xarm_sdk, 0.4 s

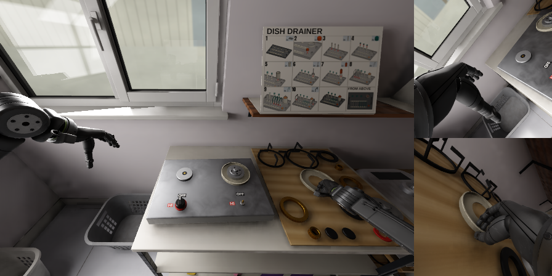R 644 -404 804, 25 -7 -96, 93 -25 26, 12, tips 13 27 104, 20 51 105, 5 51 105, -9 34 55, -18 33 50. L 386 417 1086, 0 0 -100, -100 0 0, 81, tips 13 10 103, 18 -89 104, 3 -90 105, -11 -90 102, -24 -88 86. Base. Camera 138 21 1375, 81 19 -56, 23 -97 0
right.set_servo_cartesian([643.7, -404.2, 803.7, 164.8, -0.1, 75.0])
right.set_gripper_position(124)
right.move_thumb(12.5, 26.7, 104.2)
right.move_index(20.4, 51.3, 105.0)
right.move_middle(5.4, 50.7, 105.2)
right.move_ring(-8.6, 33.7, 55.4)
right.move_little(-18.0, 32.7, 50.0)
left.set_servo_cartesian([386.3, 416.7, 1086.2, 179.9, -0.1, -90.0])
left.set_gripper_position(850)
left.move_thumb(12.6, 10.4, 103.3)
left.move_index(17.7, -89.1, 104.2)
left.move_middle(3.3, -89.6, 105.2)
left.move_ring(-10.5, -90.1, 102.1)
left.move_little(-23.6, -87.9, 85.7)
base.move(0.0, 0.0, 0.0)

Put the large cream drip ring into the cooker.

right.set_servo_cartesian([644.2, -404.4, 802.6, 164.8, -0.1, 75.0])
right.set_gripper_position(4)
right.move_thumb(12.5, 32.0, 104.4)
right.move_index(20.4, 45.3, 105.0)
right.move_middle(5.4, 43.0, 105.3)
right.move_ring(-8.7, 33.8, 55.4)
right.move_little(-17.6, 32.8, 49.8)
left.set_servo_cartesian([386.8, 416.5, 1086.2, 179.9, -0.2, -90.0])
base.move(0.0, -0.1, 0.0)
